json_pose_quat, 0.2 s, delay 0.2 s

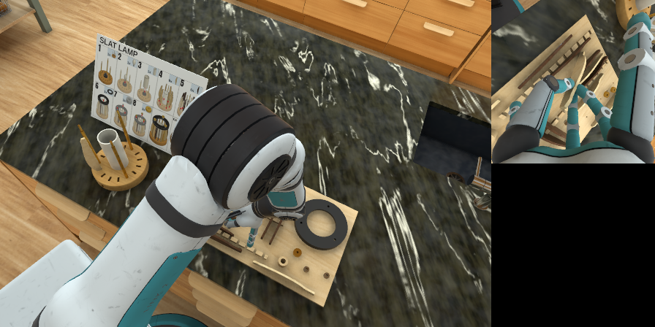R 491 106 119, -13 55 -82, 97 23 0, 5, tips 0 -10 146, 104 -34 137, 7 8 146, -7 8 146, -104 -34 137. Base. Camera 190 -143 954, 45 32 -83, 66 -75 7
{"arm": {"position": [0.491, 0.106, 0.119], "rotation": [0.232, -0.594, -0.748, -0.184], "gripper": 0.005, "thumb": [0.000, -0.010, 0.146], "index": [0.104, -0.034, 0.137], "middle": [0.007, 0.008, 0.146], "ring": [-0.007, 0.008, 0.146], "little": [-0.104, -0.034, 0.137]}, "base": [0.000, 0.000, 0.000]}

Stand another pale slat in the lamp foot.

{"arm": {"position": [0.491, 0.107, 0.163], "rotation": [0.203, -0.589, -0.766, -0.158], "gripper": 0.000, "thumb": [0.000, -0.006, 0.143], "index": [0.095, -0.031, 0.142], "middle": [0.003, 0.005, 0.144], "ring": [-0.004, 0.005, 0.144], "little": [-0.097, -0.032, 0.141]}}
